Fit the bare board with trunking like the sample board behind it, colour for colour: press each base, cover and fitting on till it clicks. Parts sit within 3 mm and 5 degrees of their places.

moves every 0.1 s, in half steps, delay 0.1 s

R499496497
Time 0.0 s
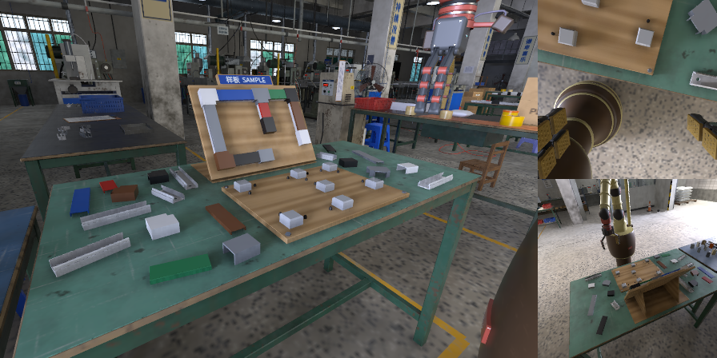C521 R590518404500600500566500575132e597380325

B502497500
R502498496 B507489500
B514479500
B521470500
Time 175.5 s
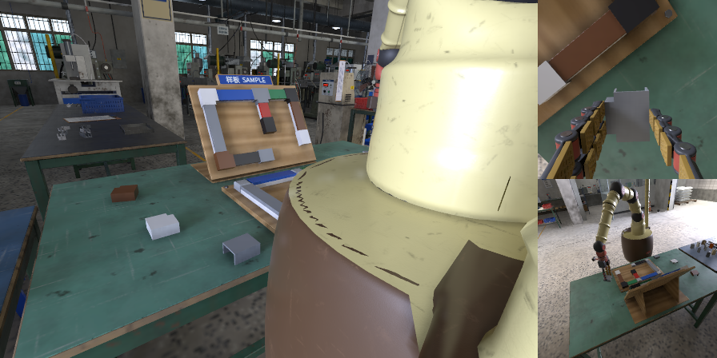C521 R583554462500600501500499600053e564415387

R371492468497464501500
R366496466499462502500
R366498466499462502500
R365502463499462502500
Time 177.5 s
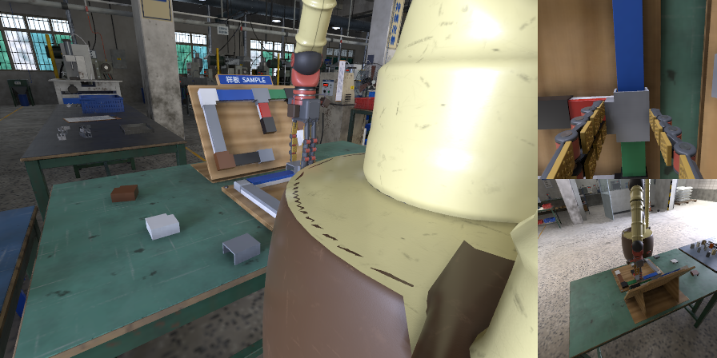C521 R522560448500600500445500583053e531409382

R501504498
R499502497
hold
hold
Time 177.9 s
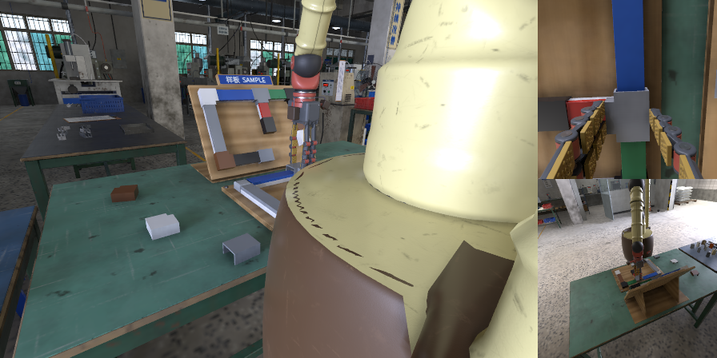C521 R522562448500600500445500583053e531410383

hold
R502506496
R501516498
R501522498
R500524496
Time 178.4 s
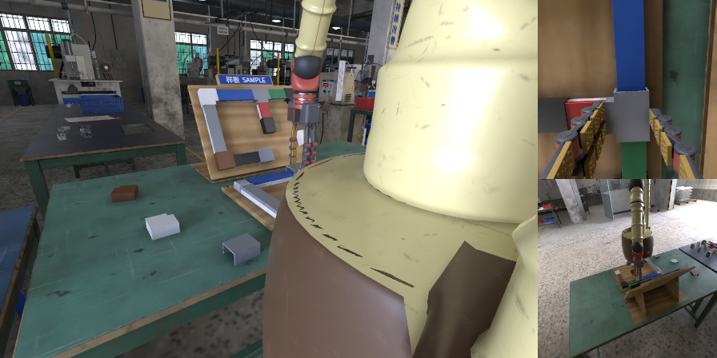C521 R522563448499600500445500583053e531411384

R500516496
R500518496
R500520496
R500522496
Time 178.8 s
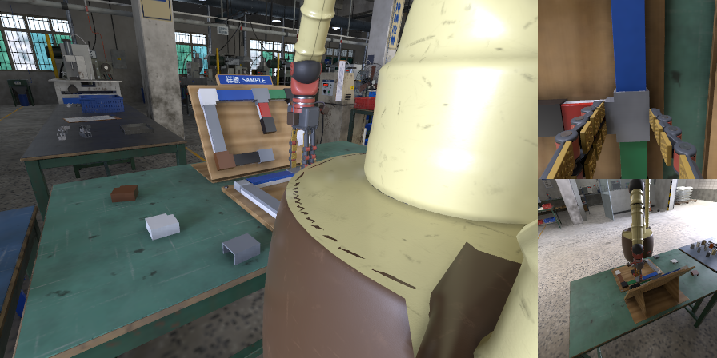C521 R522566448500600500445500583053e530413385

R500524496
hold
hold
R500520496502500501517
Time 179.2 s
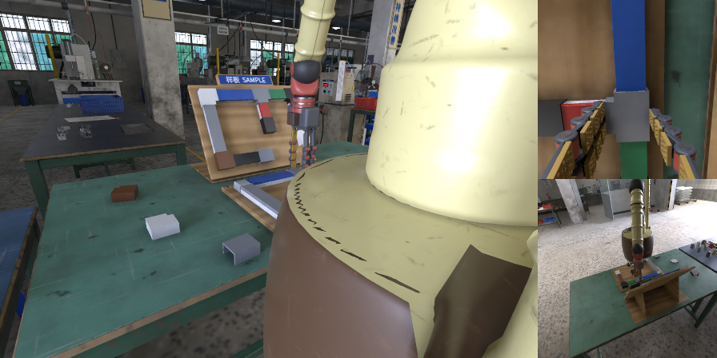C521 R522566448500600500445500583053e530414386

R500518496
R500512496
R500508496
R500500496
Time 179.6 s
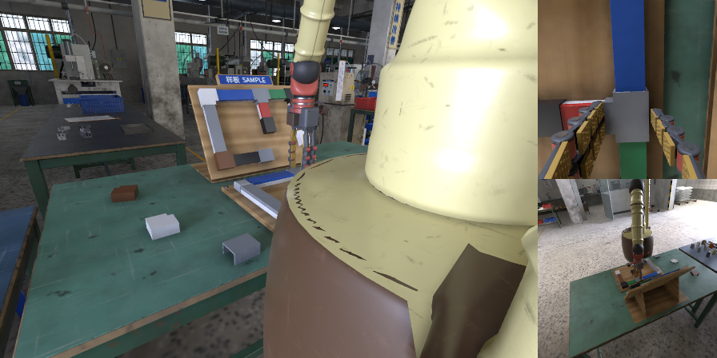C521 R522566448501600499445501583061e530414385

R503492493
R503490493
hold
hold
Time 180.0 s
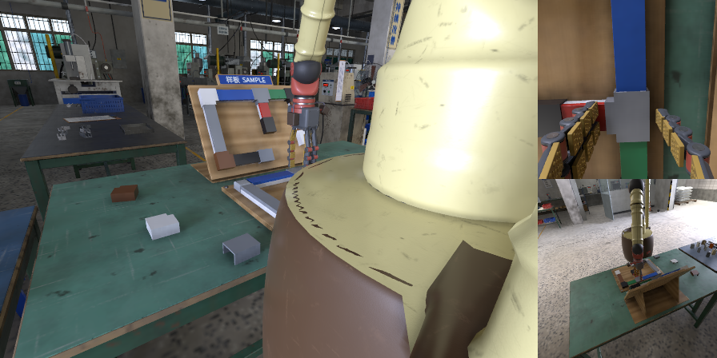C521 R522566448500600500445500583070e530413385

hold
R499488497
R494476493500498500500
R481462480500490500500
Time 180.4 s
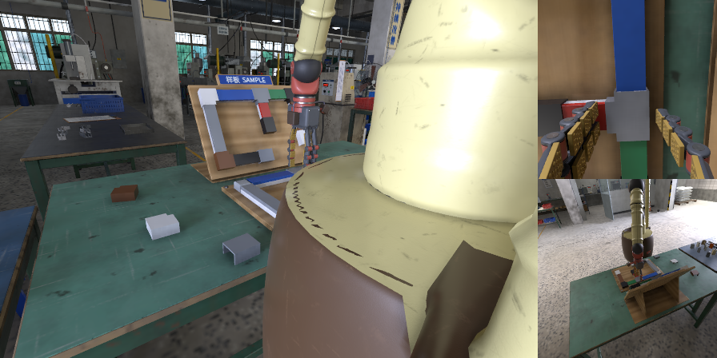C521 R522564448500600500445500583070e531412384

R465456461500480500500
R444466440500466500500
R424484422500456500500
R415496413500450500500
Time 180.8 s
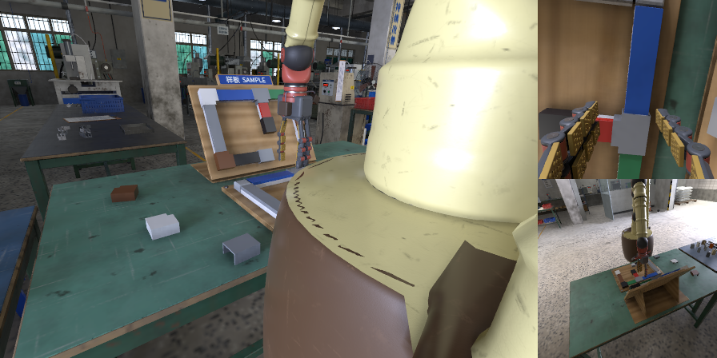C521 R513557439500600501430500571070e527405377

R412498410497448501500
R412498410497448501500
R412496410499448502500
R413496408499448502500
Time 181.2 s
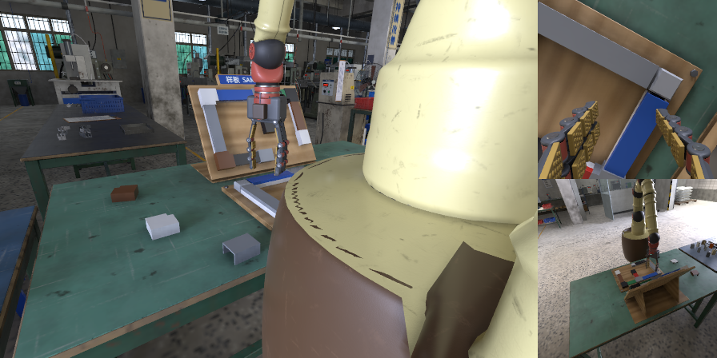C521 R494557420501600500408500540070e517401367

R413496408499448502500
R410498409499448502500
R409498411497448501500
R412500410497448501500
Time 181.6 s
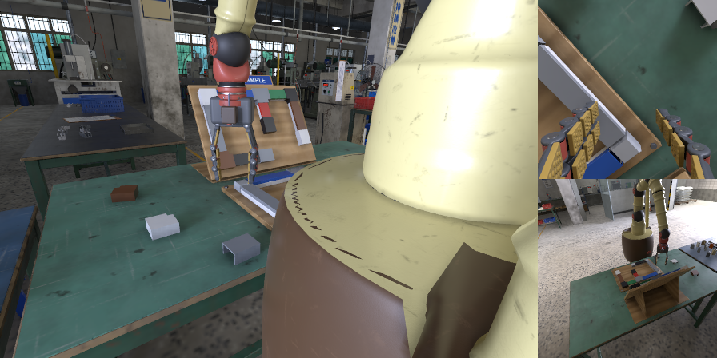C521 R475557401501600501400501503070e507399357

R412502410499450502500
R413508408499450502500
R414514411496450503500
R422518421496454503500
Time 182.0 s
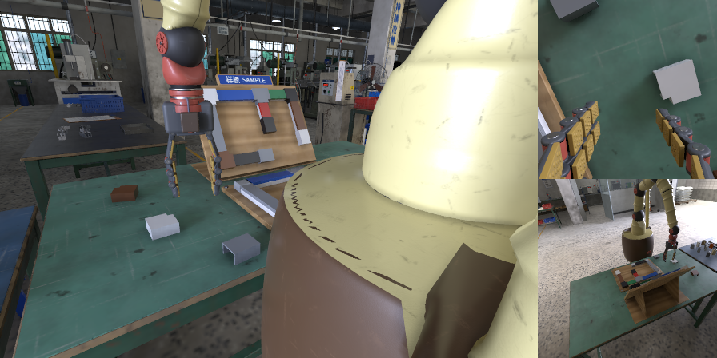C521 R456559382501600501406502466070e497399347

R435516436496462503500
R458510458499474502500
R479504479499486502500
hold
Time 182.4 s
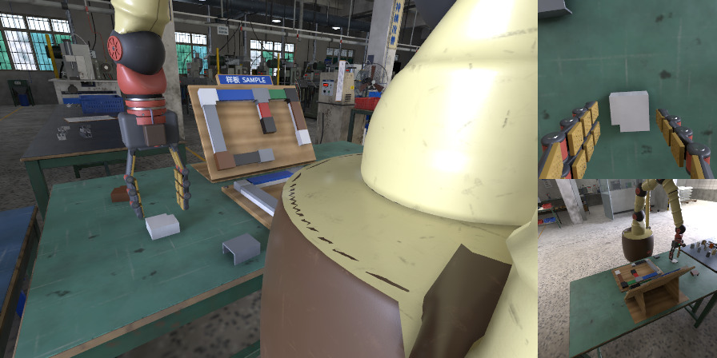C521 R444562370501600501417502444070e488402341

hold
hold
R500498500499500502500
hold
